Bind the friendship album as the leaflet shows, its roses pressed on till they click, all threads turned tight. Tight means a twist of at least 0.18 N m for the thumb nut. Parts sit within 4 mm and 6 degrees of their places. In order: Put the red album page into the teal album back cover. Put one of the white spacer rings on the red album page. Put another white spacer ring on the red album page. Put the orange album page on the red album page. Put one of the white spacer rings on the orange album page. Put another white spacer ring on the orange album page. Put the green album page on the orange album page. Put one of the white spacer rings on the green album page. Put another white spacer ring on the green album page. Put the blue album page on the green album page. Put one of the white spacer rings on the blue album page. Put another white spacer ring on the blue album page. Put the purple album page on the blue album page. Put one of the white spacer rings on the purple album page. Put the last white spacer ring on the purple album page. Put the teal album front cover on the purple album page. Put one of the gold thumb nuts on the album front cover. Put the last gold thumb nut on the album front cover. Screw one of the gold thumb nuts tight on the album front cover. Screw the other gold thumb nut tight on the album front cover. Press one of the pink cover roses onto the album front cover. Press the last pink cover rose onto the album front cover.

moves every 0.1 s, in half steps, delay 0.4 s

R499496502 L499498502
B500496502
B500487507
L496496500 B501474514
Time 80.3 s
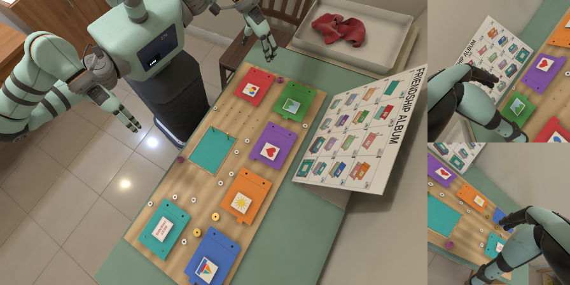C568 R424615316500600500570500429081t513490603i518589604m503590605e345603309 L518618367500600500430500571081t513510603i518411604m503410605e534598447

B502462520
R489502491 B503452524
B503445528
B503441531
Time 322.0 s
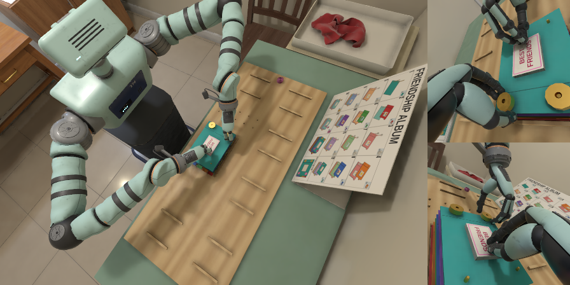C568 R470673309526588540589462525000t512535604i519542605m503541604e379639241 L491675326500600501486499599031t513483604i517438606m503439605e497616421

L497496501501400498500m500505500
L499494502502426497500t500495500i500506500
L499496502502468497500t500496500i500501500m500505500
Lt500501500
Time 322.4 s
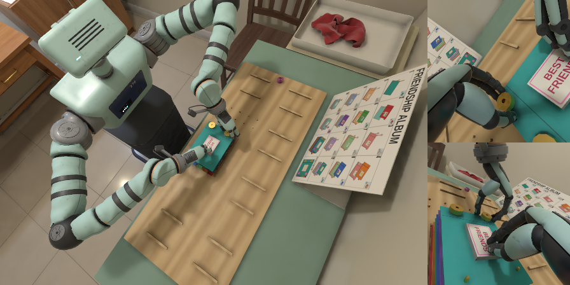C568 R470673309526588540589462525000t512535604i519542605m503541604e379639241 L491675326499600500422499562032t513483604i518438606m504439605e494608409

Lm500505500
Lt500496499i500506499m500500499
L499496502500526500500t501487496i499511497m500502498
L500498500500566500500t501484496i499512497m500503498
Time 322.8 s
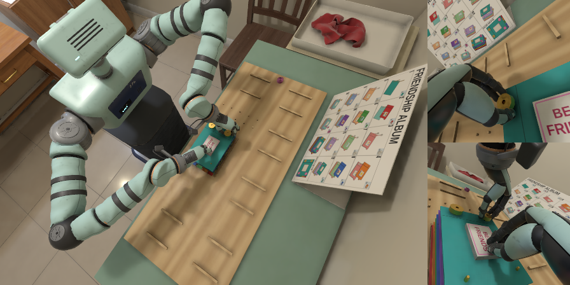C568 R470673309526588541589462525000t512535604i519542605m503541605e379639241 L491674326500600500401500515023t513478605i518442606m503444605e488600395

L499498502500592500500t501483495i499513496m500505498
L501496503499598502500t502481494i500515495m501506498
L499498502499600502500t502479493i500517494
Rt500502499 L500498500500600500500t503476491i499518493m501506497e512538560
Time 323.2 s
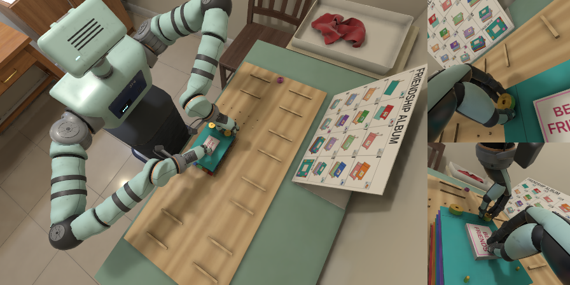C568 R470673309526588541589462525000t512535604i519542605m503541604e379639241 L491674326500600500403500523021t513478604i518443606m503446605e489601397

L500496500499600502500t503476491i499519493m500507498
L500496500499600502500
L500496500497600501500
L498498499499600502500
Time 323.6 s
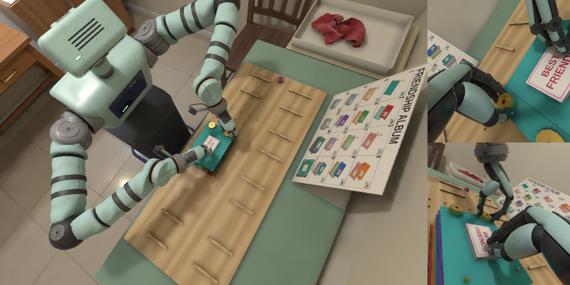C568 R470673309526588540589462525000t512535604i519542605m503540604e379639241 L491675326500600501442499582018t512476604i518444606m504447604e496612415

L498498499499598502500
L497496501498600503500t504476490i497519493m501505498
L497496501501600503500
L496498500502600501500
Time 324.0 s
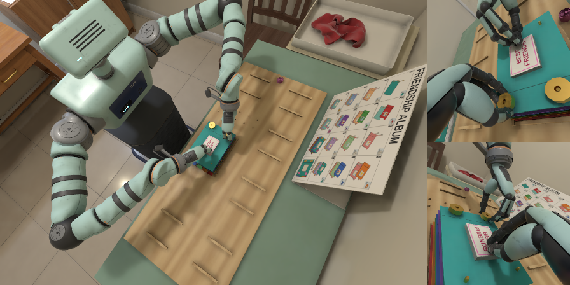C568 R470673309526588540589462525000t512535604i519542605m503541604e379639241 L492674326501600501515499599017t512476604i520444605m503448604e498620420

L496498500500572500500
L497496501500532500500e495516465
Rt501503499
hold
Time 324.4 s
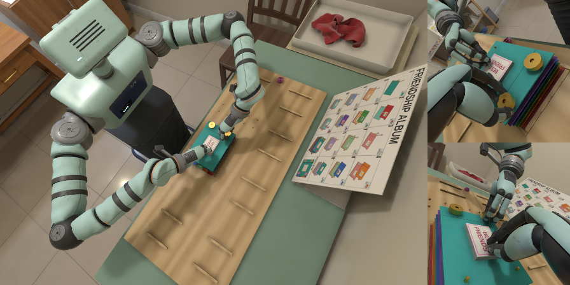C568 R470673309526588540589462525000t512535604i519542605m503541604e379639241 L492674326500600500579500561017t513475604i519444606m504448605e500630409

Lt503477492i498519493
Lt501489497i499509498m500502499
Lt500500499i501500500m500499500
L497496501500474500500t500501500i501499500
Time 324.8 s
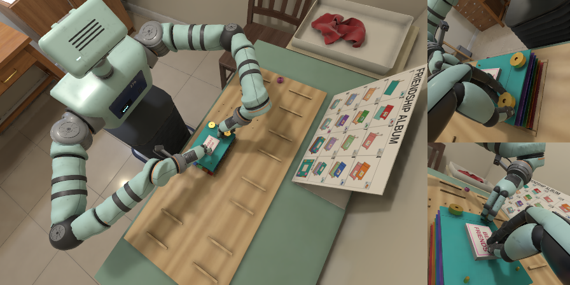C568 R470673309526588541589462525000t512535604i519542605m503541604e379639241 L491674325500600500595500531017t514476604i518444606m504448605e499633401

L499498502500432500500t500501500i500498500m500498500
L500498504500408500500t500501500i500497500m500498500
L500498504500402500500t501502500i500496500m500496500e501474572
L499496502498400499500t501505500i500496500m500493500
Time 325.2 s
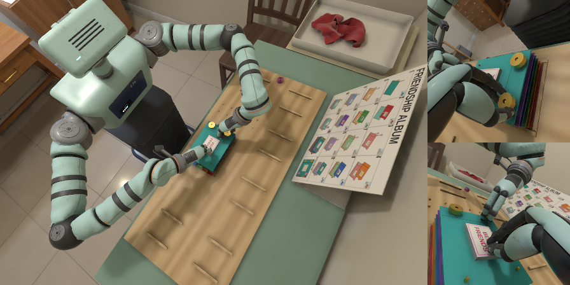C568 R470673309526588541589462525000t512535603i519542605m503541604e379639241 L491674325500600500594500535020t513477604i518443606m504447605e499633401

L499496502498400499500t500504500m500493500
L499496502497400501500m500495500
L499496502498400499500t499501500
L496496502498402499500
